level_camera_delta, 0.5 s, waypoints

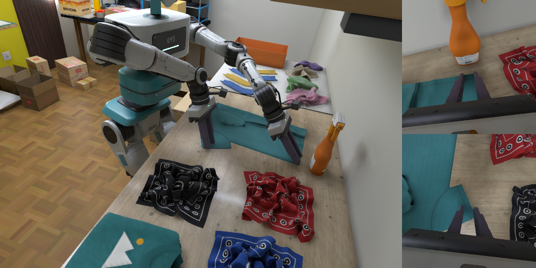R 82 587 767, 27 95 -13, -43 0 -90, 28. L 400 584 715, 58 77 -28, -43 0 -90, 28. Base. Camera 1466, 5 58 81, 100 -9 0

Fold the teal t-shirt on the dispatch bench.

R499506500 L501504500500500500500 B500500500
